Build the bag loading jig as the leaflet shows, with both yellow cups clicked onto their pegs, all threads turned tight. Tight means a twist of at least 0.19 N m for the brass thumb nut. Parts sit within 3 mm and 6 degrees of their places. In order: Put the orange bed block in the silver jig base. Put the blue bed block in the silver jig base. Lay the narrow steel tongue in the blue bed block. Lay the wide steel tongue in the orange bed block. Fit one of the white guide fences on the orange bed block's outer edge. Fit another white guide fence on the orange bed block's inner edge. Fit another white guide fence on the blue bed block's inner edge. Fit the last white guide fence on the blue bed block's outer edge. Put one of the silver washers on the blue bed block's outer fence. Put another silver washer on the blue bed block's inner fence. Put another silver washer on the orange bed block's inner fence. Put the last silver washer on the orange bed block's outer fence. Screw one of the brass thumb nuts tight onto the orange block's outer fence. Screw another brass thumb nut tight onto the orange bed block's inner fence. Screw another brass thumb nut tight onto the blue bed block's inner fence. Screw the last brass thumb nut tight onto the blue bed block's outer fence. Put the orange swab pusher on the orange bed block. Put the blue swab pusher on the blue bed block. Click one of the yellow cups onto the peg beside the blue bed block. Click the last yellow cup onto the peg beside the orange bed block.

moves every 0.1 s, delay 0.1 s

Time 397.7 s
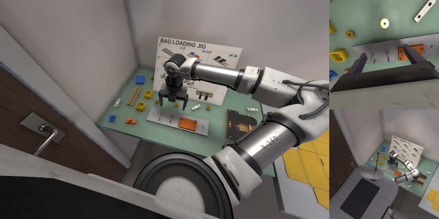C553 R506621345500600498598500479103e580551290

R454500543501495501500
R455500542501495500500
R454500543500495500500
R455500543500496500500
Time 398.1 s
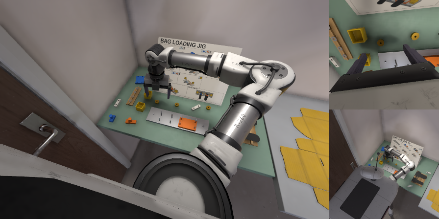C553 R488621362500600499599500486103e564553311

R455500544501496501500
R457500545501495501500
R461500548501495500500
R465500551501495500500
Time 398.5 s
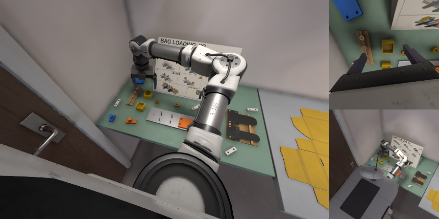C553 R469621381499600498600501492103e545556326

R471500555501495500500
R477501556501495500500
R484502550501496500500
R489503541501497500500
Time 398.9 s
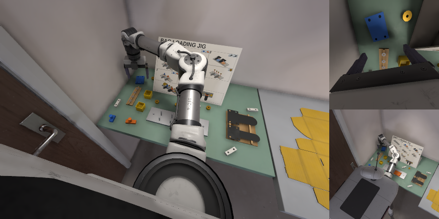C553 R459621400499600498600501498103e521561335

R494504527501498500500
R498505515
R501504506
R502503502
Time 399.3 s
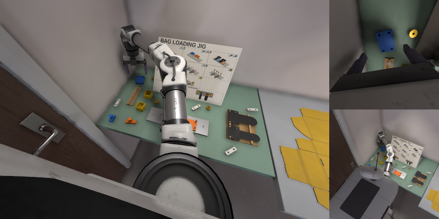C553 R455623411500600499600500501103e506564337

hold
hold
R500500500
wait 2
R503506502500500500467
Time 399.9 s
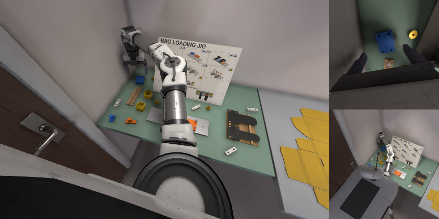C553 R455624412500600499600500501103e506565337

R505513504
R505525504
R502532502
R500530500
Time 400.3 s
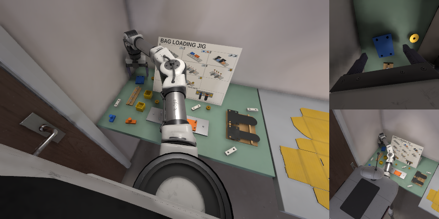C553 R457630413500600499600500501094e506567338

R500521500
R500510500
hold
hold
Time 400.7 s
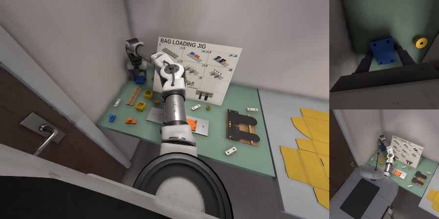C553 R457638413500600499600500501070e506572338

R500500500
R500500500500500501460
R500500500500500500460
R500500500500500500460
R500500500500500500460
R500500500500500500460
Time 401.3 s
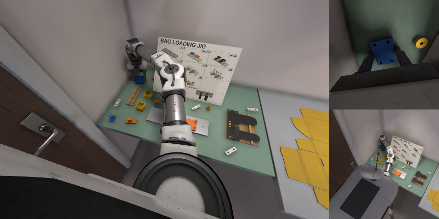C553 R457638413499600499600501501056e506572338

R500500500500500500490
R500500500500500500490
R500500500500500500490
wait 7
R500494500
R500486499
R501472497500501500500
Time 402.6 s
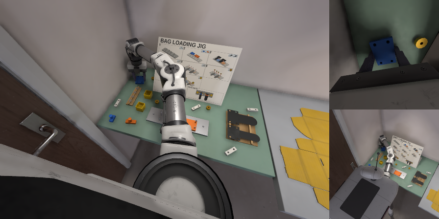C553 R457638413499600499600501501055e506572338

R503463493500504500500
R509463482499512500500
R514471469499520500500
R519483457500528500500
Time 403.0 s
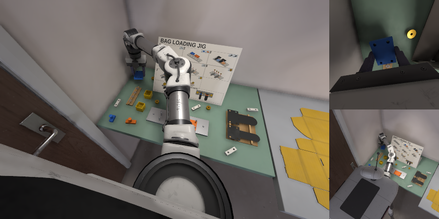C553 R458625410499600499600501494055e512564337

R522492449500533500500
R525498445499536500500
R527500444498537500500e551481476
R529501445498537500500
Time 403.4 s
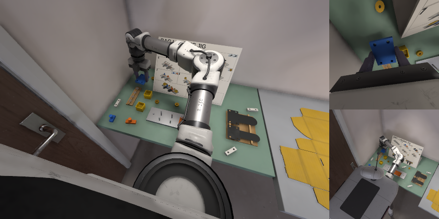C553 R467620390499600500588501453055e534557331

R530501446499537500500
R531501446499537500500
R532500447499537500500
R532501447499537500500e540491463
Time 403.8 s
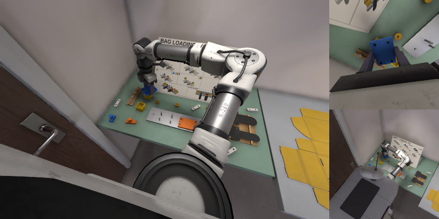C553 R477620371500600500558500419055e553549319

R532501448499537500500e540499462
R532501449499536500500e536497460
R530500452499534500500e533500460
R525502460499529500500e528508466
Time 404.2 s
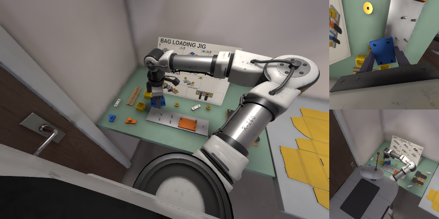C553 R490620350499600499511500401055e569546303

R519504470499522500500e521508473
R511506482500514500500e511504484
R505506491500507500500
R502505497
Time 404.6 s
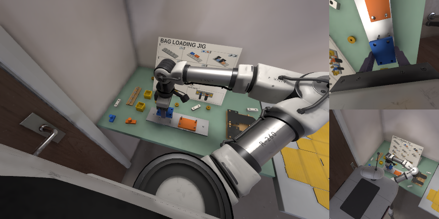C553 R499621334499600499472499404055e578548291

R501503500
hold
hold
hold
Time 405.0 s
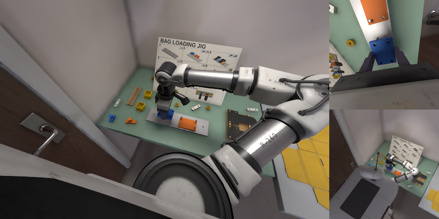C553 R500623334499600499470499404055e578548291

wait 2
R500502499
R500505498
R500506498
R500505499
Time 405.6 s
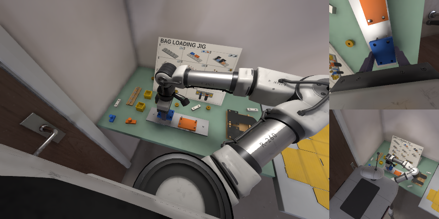C553 R500624333499600499471499404055e578549291

R500504500
R500503501
hold
hold
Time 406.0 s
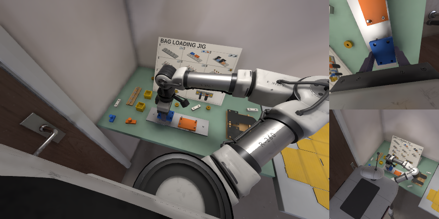C553 R500626333499600499471499404055e578549291

hold
R500505500
R500512499
R500517499
R500519500
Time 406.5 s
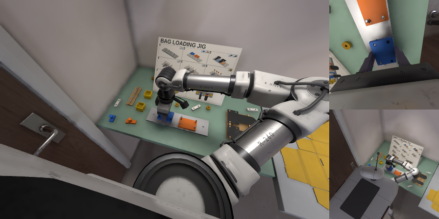C553 R500629333499600499470499404055e578551292

R500516500
R499511500
R500505500
hold
